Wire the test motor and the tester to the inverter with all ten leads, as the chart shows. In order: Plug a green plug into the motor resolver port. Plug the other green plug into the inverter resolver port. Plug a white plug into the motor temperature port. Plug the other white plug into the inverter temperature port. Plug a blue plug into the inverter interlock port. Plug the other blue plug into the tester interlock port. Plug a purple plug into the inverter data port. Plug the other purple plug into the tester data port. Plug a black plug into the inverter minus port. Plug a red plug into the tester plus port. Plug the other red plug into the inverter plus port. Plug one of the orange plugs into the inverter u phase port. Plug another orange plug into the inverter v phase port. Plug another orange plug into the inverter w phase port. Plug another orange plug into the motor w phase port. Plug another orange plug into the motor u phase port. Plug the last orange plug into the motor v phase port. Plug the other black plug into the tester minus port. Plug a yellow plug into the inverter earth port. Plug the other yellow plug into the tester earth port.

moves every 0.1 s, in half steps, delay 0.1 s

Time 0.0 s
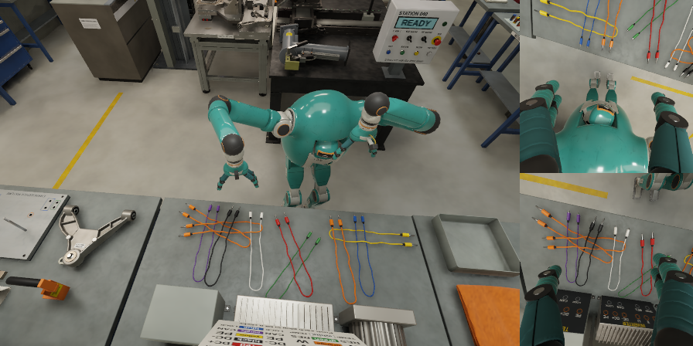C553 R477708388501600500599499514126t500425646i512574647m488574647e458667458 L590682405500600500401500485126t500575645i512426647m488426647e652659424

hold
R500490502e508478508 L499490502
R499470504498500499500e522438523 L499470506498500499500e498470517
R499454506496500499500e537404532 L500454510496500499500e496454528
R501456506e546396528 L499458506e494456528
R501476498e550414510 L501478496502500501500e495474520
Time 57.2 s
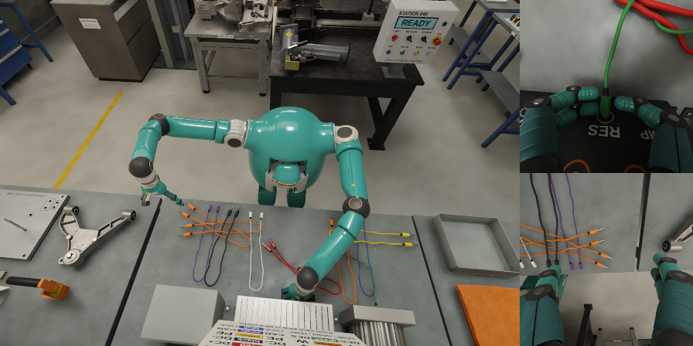C553 R400722377501600500400500509126t500425646i512574647m488574647e393683448 L535777295494599489599505490019t500519629i512483630m488483630e585700356

Lt500495500i500504500m500504500
L500502502
L500504500t500495500i500505500m500505500
Lt500497500i500505500m500505500
Lt500502500i500500501m500500501
Lt500495497i500505497m500505497
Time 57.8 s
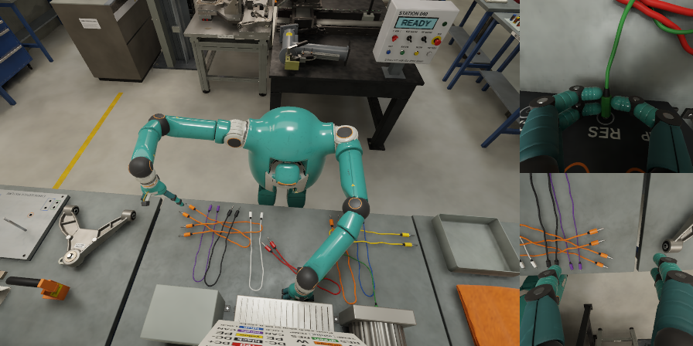C553 R400722377501600500400500509126t500425646i512574647m488574647e393683448 L535778295494599489599505490010t500514629i512487631m488487631e585700356

Lt500488492i500510494m500510494
L500498498t500483489i500514491m500514491
L500496496
L499496492t500484490i500514492m500515492
L499496486
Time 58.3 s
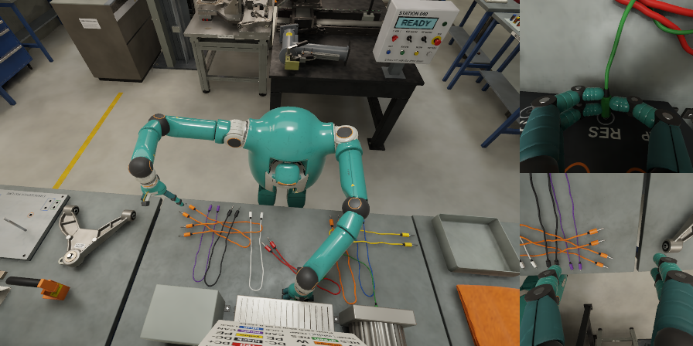C553 R400722377500600500400500509126t500425646i512574647m488574647e393683448 L535778295494599490599505490006t500512627i512489629m488488630e584700356

L500498480i500515492
L500498476
hold
L502496478
L502496478
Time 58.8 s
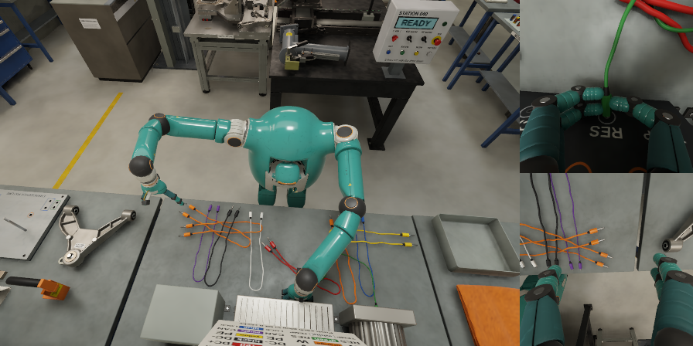C553 R400722377500600500400500509126t500425646i512574647m488574647e393683448 L534778295495599491599504490006t500512628i512489630m488489629e582702357

hold
hold
L501498488t500491495i500508496m500507497
L500498498500500500500t500500499i500501500m500501500
L500500500t500502500i500499500m500499500
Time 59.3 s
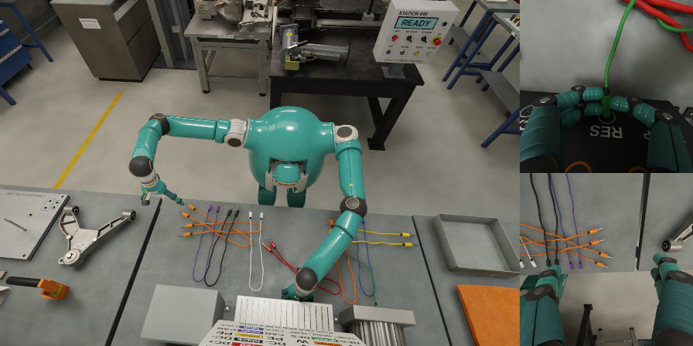C553 R400722377500600500400500509126t500425646i512574647m488574647e393683448 L534777295494599490599505490006t500512628i512489630m488489630e583701357

Lt500503500i500497500m500497500
L502500500t500503500i500496500m500496500
L504498502500498500500t500504500i500495500m500495500
Lt500504501i500496500
Lt500502501
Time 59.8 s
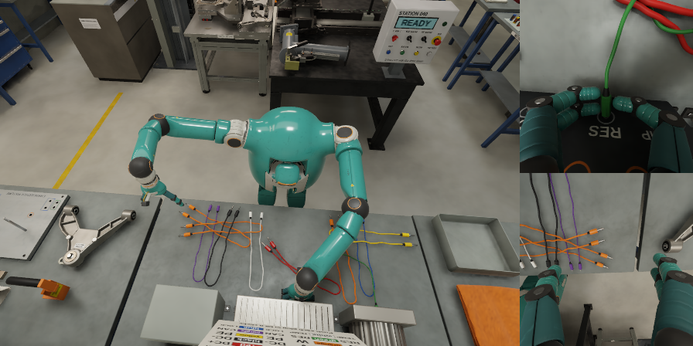C553 R400722377500600500400500509126t500425646i512574647m488574647e393683448 L535777295495599490599504491016t500518628i512484631m488484630e584700356

hold
Lm500499501
Lt500494501i500504500m500503501
L500502500t500494500i500505500m500504500
L500504500i500505500m500505500
Lt500497500i500505500m500505500
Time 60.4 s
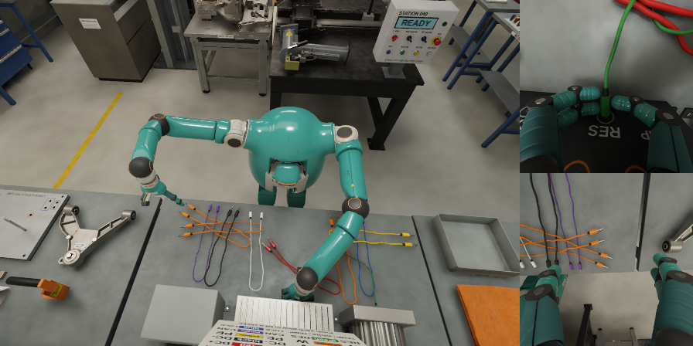C553 R400722377500600500400500509126t500425646i512574647m488574647e393683448 L535777295495599490599504491011t500514630i512486631m488485631e584700356

Lt500499499i500502499m500502499
Lt500492494i500507496m500507496
Lt500485489i500512492m500512492
Lt500484488i500514491m500514491
L500496496t500484489i500514492m500515492
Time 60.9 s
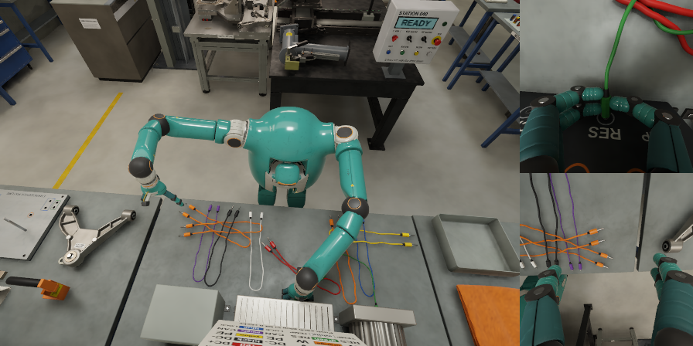C553 R400722377500600500400500509126t500425646i512574647m488574647e393683448 L535778295495599490599504490006t500512628i512489629m488488629e584700356

L499496492t500485490
L499496486t500485491
L500496480498500500500
L500496476
L500496476
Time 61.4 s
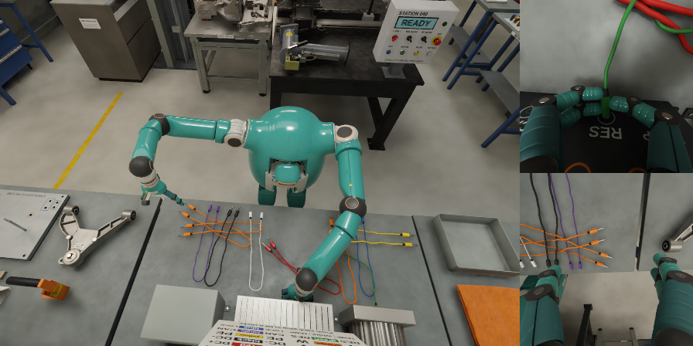C553 R400722377500600500400500509126t500425646i512574647m488574647e393683448 L534778295495599491599504490006t500512628i512489630m488488629e582701357

hold
hold
L501498488t500488492i500511494m500511494
L500498498500500500500t500496497i500504498m500504498
L500498500t500501500i500499500m500499500
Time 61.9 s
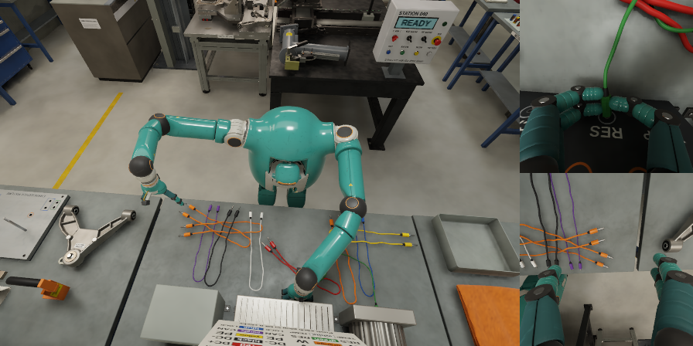C553 R400722377500600500400500509126t500425646i512574647m488574647e393683448 L534778295495599490599504490006t500512628i512489630m488489630e582701357

Lt500502500i500498500m500498500
L502498500t500503500i500497500m500497500
L502498500498500500500t500504500i500496500m500496500
L502500500i500496500
hold
